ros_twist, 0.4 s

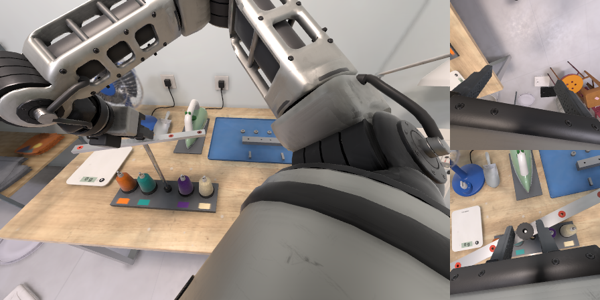R 439 -156 285, 36 -50 -79, -81 -58 0, 38. L 400 366 396, 0 0 -100, 0 100 0, 110. Base. Head -51 45. Camera 91 -63 521, 44 -55 -71, -78 -63 0

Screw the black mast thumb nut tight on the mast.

right_twist: {linear: {x: 0.003, y: 0.000, z: 0.010}, angular: {x: 0.11, y: 0.07, z: 0.00}}
right_gripper: {position: 0.038}
left_twist: {linear: {x: 0.000, y: 0.000, z: 0.000}, angular: {x: 0.00, y: 0.00, z: 0.00}}
left_gripper: {position: 0.110}
cmd_vel: {linear: {x: 0.000, y: 0.000}, angular: {z: 0.000}}
head: {pan: 0.00, tilt: 0.00}
